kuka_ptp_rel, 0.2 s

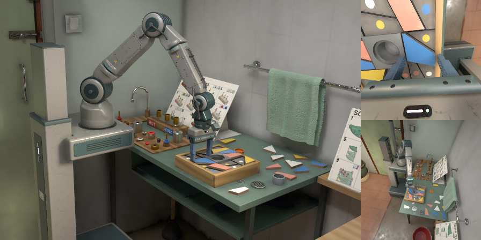R joints 50 38 -12 110 13 32 -160, 302 -415 75, 0 -1 -100, -100 1 0, 72. Torso joints 507. Base. Camera -771 -1617 717, 60 75 -29, 79 -62 3

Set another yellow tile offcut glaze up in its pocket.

PTP_REL {A1 -0.90, A2 0.01, A3 1.54, A4 -1.60, A5 -0.04, A6 3.15, A7 7.24}
